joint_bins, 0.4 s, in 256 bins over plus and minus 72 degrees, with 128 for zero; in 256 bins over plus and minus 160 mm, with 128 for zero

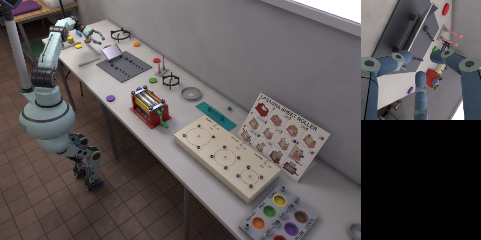R joints -47 62 41 -60 96 131, 558 318 146, 40 -74 -53, 1 -58 81, 31, tips 0 -24 146, 21 12 146, -20 11 146. Torso joints 261. Base. Camera -445 -1597 1250, 51 51 -69, 71 -70 0

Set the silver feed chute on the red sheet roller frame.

131 127 135 128 122 132 57 128 128 128 128 128 128 128 128 128 128 128 128 128
